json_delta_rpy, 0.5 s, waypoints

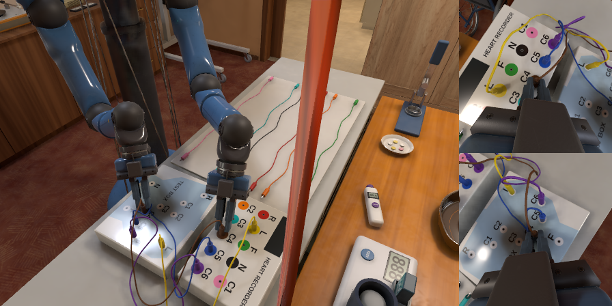R 686 -35 65, 57 -5 -82, -10 -99 0, 11. L 819 140 76, 49 -30 -82, -53 -85 0, 12. Base. Camera 1236 32 677, -72 22 -66, 30 95 -1

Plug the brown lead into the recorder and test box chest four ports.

{"right": {"position": {"x": -0.7, "y": -0.5, "z": 1.5}, "rotation": {"roll": -0.2, "pitch": -0.5, "yaw": -0.5}, "grip": 0.23}, "left": {"position": {"x": -0.8, "y": 0.5, "z": 2.4}, "grip": 0.23}, "base": {"forward": 0.2, "left": 0.0, "turn_left": 0.0}}
